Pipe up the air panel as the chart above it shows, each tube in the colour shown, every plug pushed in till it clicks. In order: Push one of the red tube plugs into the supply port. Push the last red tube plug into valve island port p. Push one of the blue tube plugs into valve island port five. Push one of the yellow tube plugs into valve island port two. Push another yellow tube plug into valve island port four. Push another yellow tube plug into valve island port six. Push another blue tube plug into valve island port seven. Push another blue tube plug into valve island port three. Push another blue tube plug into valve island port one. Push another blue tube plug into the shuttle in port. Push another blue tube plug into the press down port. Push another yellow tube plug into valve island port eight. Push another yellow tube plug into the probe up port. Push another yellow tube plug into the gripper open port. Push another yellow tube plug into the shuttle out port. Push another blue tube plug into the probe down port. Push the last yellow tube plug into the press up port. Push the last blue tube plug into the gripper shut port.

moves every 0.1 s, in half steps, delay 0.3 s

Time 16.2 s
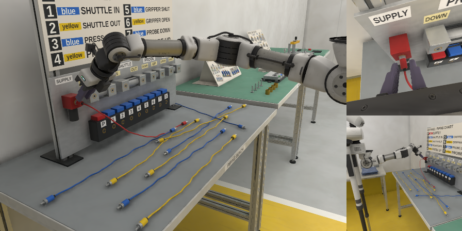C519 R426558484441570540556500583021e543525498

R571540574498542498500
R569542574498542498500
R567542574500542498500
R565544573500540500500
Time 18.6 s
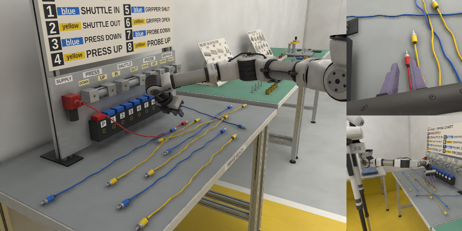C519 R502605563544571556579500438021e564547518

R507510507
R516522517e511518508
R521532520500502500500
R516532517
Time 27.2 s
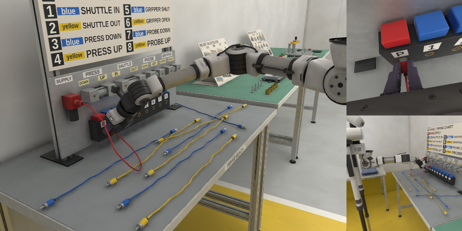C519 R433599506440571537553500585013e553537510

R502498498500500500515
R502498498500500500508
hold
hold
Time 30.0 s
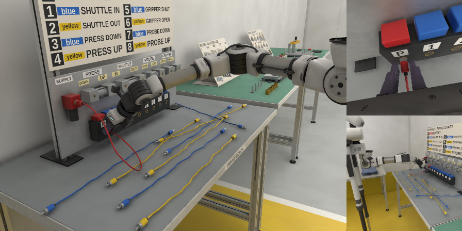C519 R434598506440571537553500585021e553537510

hold
hold
hold
hold
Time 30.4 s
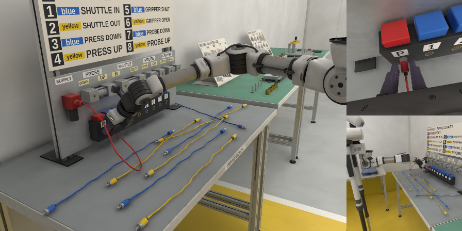C519 R434598506440571537553500585021e553537510

hold
hold
hold
hold
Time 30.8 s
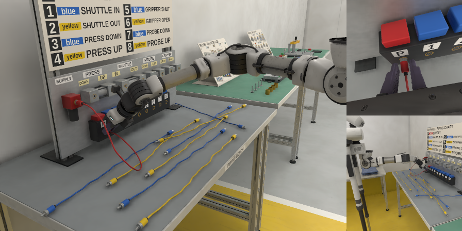C519 R434598506440571537553500585021e553537510

hold
hold
hold
hold
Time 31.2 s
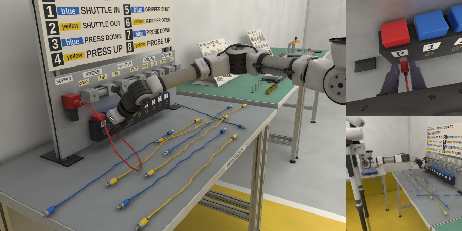C519 R434598506440571537553500585021e553537510

hold
hold
hold
hold
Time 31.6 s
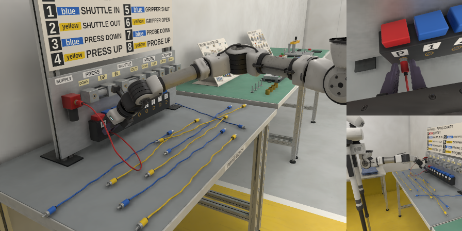C519 R434598506440571537553500585021e553537510

hold
hold
hold
hold
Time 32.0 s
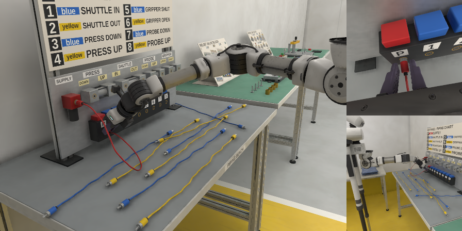C519 R434598506440571537553500585021e553537510

hold
hold
hold
hold
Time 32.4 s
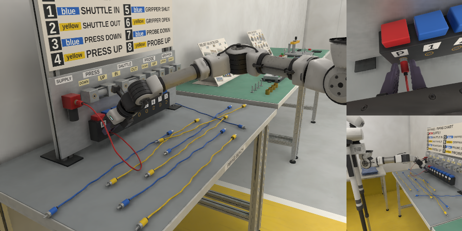C519 R434598506440571537553500585021e553537510

hold
hold
hold
hold
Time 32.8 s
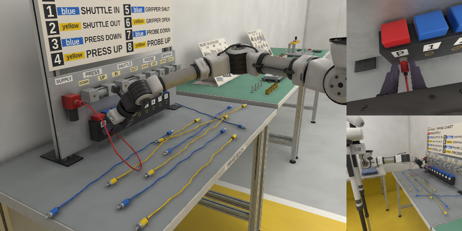C519 R434598506440571537553500585021e553537510

hold
hold
hold
hold
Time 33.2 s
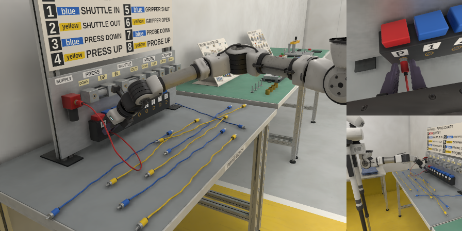C519 R434598506440571537553500585021e553537510

hold
hold
hold
hold
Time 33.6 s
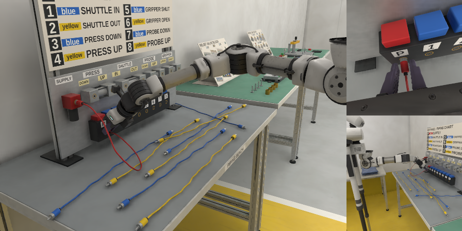C519 R434598506440571537553500585021e553537510

hold
hold
hold
hold
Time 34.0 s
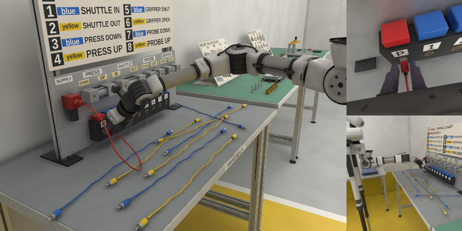C519 R434598506440571537553500585021e553537510

hold
hold
hold
hold
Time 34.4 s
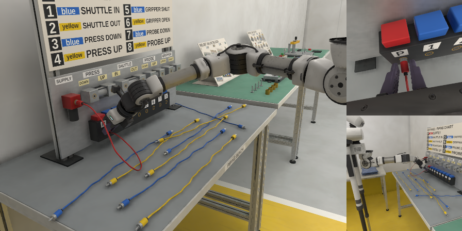C519 R434598506440571537553500585021e553537510

hold
hold
hold
hold
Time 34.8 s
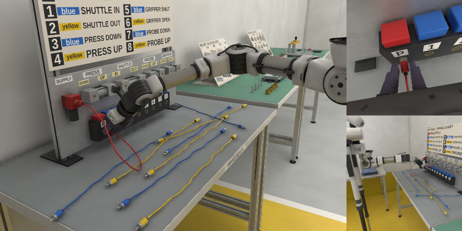C519 R434598506440571537553500585021e553537510

hold
hold
hold
hold
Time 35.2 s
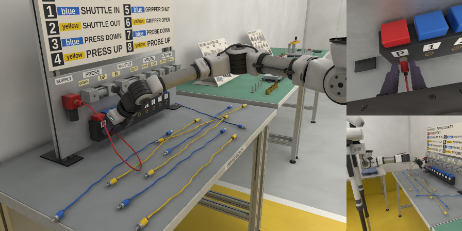C519 R434598506440571537553500585021e553537510

hold
hold
hold
hold
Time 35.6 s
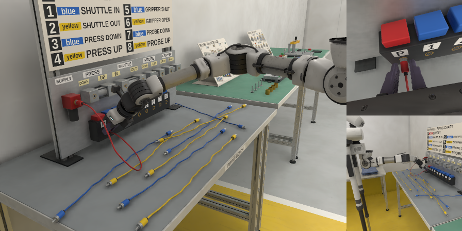C519 R434598506440571537553500585021e553537510

hold
hold
hold
hold
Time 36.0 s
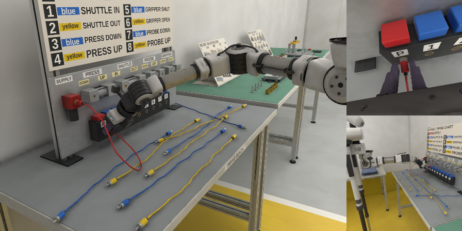C519 R434598506440571537553500585021e553537510

hold
hold
hold
hold
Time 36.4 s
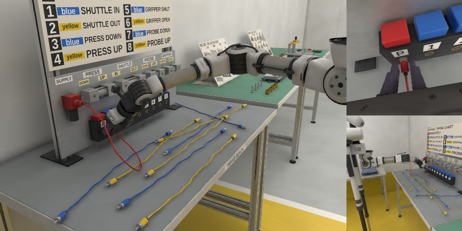C519 R434598506440571537553500585021e553537510

hold
hold
hold
hold
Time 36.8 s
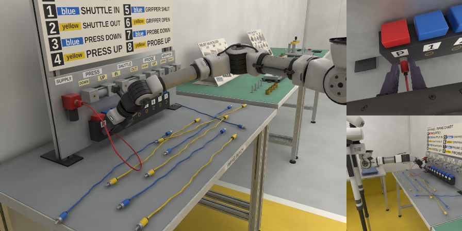C519 R434598506440571537553500585021e553537510

hold
hold
hold
hold
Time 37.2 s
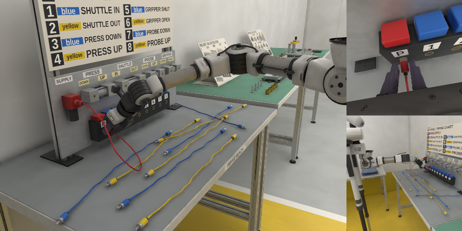C519 R434598506440571537553500585021e553537510

hold
hold
hold
hold
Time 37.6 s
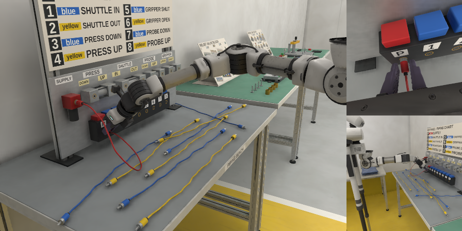C519 R434598506440571537553500585021e553537510

hold
hold
hold
hold
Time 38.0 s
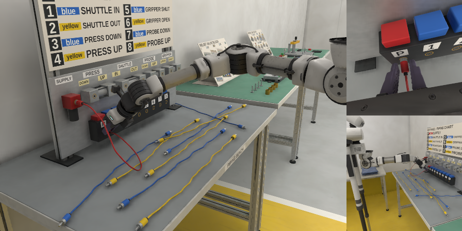C519 R434598506440571537553500585021e553537510

hold
hold
hold
hold
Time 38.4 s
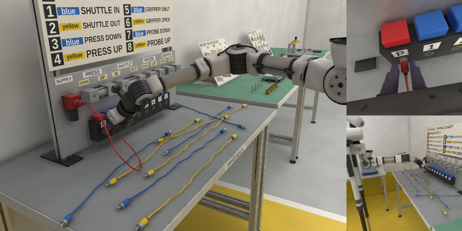C519 R434598506440571537553500585021e553537510

hold
hold
hold
hold
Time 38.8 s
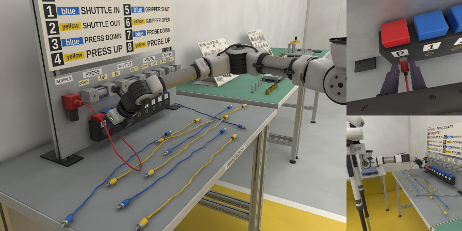C519 R434598506440571537553500585021e553537510

hold
hold
hold
hold
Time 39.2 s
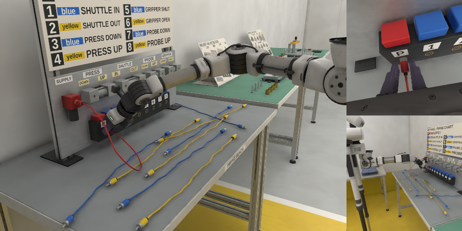C519 R434598506440571537553500585021e553537510

hold
hold
hold
hold
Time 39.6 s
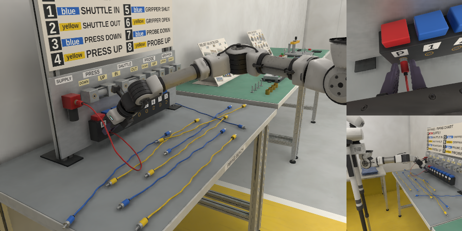C519 R434598506440571537553500585021e553537510

hold
hold
hold
hold
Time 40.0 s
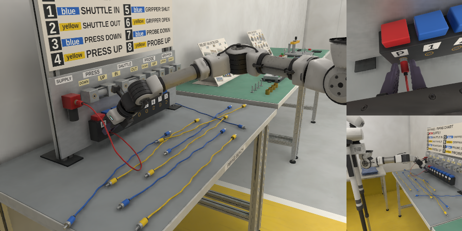C519 R434598506440571537553500585021e553537510

hold
hold
hold
hold
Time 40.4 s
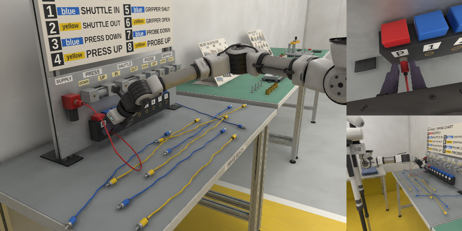C519 R434598506440571537553500585021e553537510

hold
hold
hold
hold
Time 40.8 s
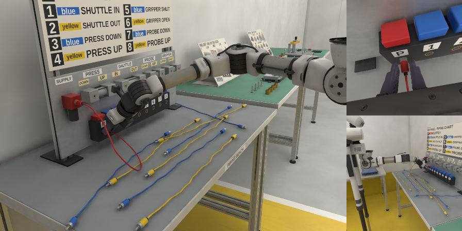C519 R434598506440571537553500585021e553537510

hold
hold
hold
hold
